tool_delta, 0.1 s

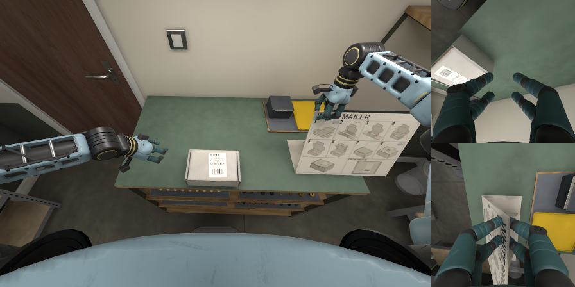R 416 471 417, 0 99 -14, 2 14 99, 0, tips 18 -7 130, 19 7 131, -19 7 131, -19 -8 131. L -222 538 303, 30 87 40, -80 0 60, 30, tips 19 23 131, 19 -23 131, -19 -23 131, -19 23 131. Base. Head 0 58. Camera 1572, 0 85 53, 100 0 0

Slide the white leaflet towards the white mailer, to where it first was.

R540500500500500500500t500510495i500483490m500480489r500520490 L500500500500500500501t500501500i500500500m500500500r500500500 B500500500 E500500
